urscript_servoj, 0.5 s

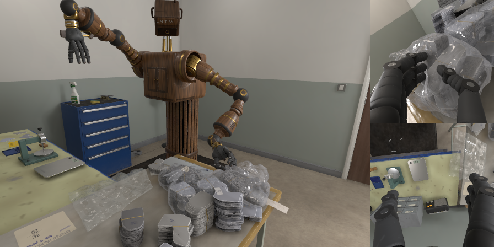R joints 113 -19 0 8 -113 -68, 683 2 562, -3 -1 -100, 2 100 -1, 126, tips 0 -75 145, 23 74 147, 0 74 147, -23 74 147. L joints -46 54 100 124 60 7, 347 682 85, 65 73 -19, 56 -63 -54, 18, tips 0 17 144, 23 -18 147, 0 -18 147, -23 -18 147. Torso joints 924. Camera 1193 1117 547, -74 -61 -26, -64 77 1
servoj([1.9727, -0.3266, 0.0021, 0.1459, -1.9744, -1.1912]) # right
rq_move(0) # right
set_thumb([0.000, -0.075, 0.145]) # right
set_index([0.023, 0.074, 0.147]) # right
set_middle([0.000, 0.074, 0.147]) # right
set_ring([-0.023, 0.074, 0.147]) # right
servoj([-0.8043, 0.9343, 1.7495, 2.1613, 1.0420, 0.1165]) # left
rq_move(220) # left
set_thumb([0.000, 0.017, 0.144]) # left
set_index([0.023, -0.018, 0.147]) # left
set_middle([0.000, -0.018, 0.147]) # left
set_ring([-0.023, -0.018, 0.147]) # left
set_torso([0.924])

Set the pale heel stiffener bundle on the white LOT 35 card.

servoj([1.9631, -0.3270, 0.0213, 0.1438, -1.9844, -1.1890]) # right
servoj([-0.8571, 0.9202, 1.7899, 2.1334, 1.0792, 0.1274]) # left
rq_move(212) # left
set_thumb([0.000, 0.022, 0.145]) # left
set_ring([-0.023, -0.017, 0.146]) # left
